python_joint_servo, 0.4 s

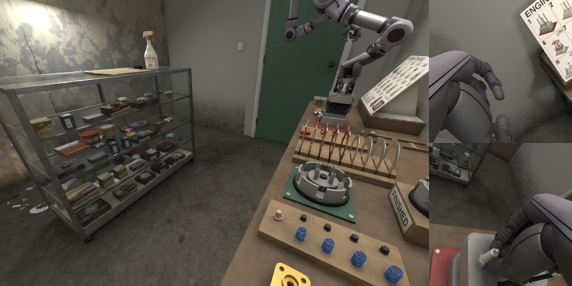R joints 38 10 32 22 -106 -159, 437 -349 1008, -1 1 -100, -86 52 1, 9, tips 15 33 125, 21 58 126, 5 57 126, -11 40 66, -27 38 60. L joints -6 15 126 11 -83 9, 431 318 1198, 0 0 -100, -100 0 0, 10, tips 16 -29 108, 22 -64 110, 5 -44 74, -11 -40 66, -27 -38 59. Torso joints 772. Base. Camera 360 -1369 1143, -45 76 -46, 86 51 1
right.servo_j([0.666, 0.179, 0.553, 0.385, -1.846, -2.769])
right.gripper.move(0.009)
right.move_thumb(0.015, 0.033, 0.125)
right.move_index(0.021, 0.058, 0.126)
right.move_middle(0.005, 0.057, 0.126)
right.move_ring(-0.011, 0.040, 0.066)
right.move_little(-0.027, 0.038, 0.060)
left.servo_j([-0.098, 0.254, 2.205, 0.189, -1.447, 0.153])
left.gripper.move(0.010)
left.move_thumb(0.016, -0.029, 0.108)
left.move_index(0.022, -0.064, 0.110)
left.move_middle(0.005, -0.044, 0.074)
left.move_ring(-0.011, -0.040, 0.066)
left.move_little(-0.027, -0.038, 0.059)
torso.move(0.772)
base.move(0.000, 0.000, 0.000)

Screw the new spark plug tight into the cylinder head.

right.servo_j([0.648, 0.188, 0.575, 0.379, -1.850, -2.794])
right.gripper.move(0.000)
right.move_thumb(0.016, 0.045, 0.121)
right.move_index(0.021, 0.050, 0.123)
right.move_middle(0.005, 0.049, 0.123)
right.move_ring(-0.011, 0.040, 0.064)
right.move_little(-0.027, 0.038, 0.058)
left.servo_j([-0.100, 0.255, 2.206, 0.190, -1.447, 0.154])
left.move_thumb(0.015, -0.028, 0.108)
left.move_index(0.023, -0.063, 0.109)
base.move(0.000, 0.000, -0.001)
